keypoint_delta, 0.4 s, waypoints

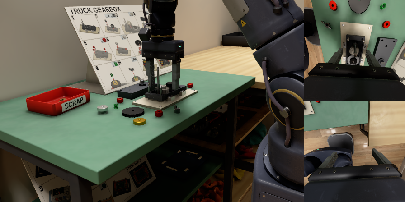R 383 46 946, 0 100 0, 62 0 78, 110. L 26 213 822, 0 100 0, -80 0 60, 73. Camera 263, -1 31 95, 100 3 0

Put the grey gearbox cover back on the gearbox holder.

R500500500500500500500500500 L474479519
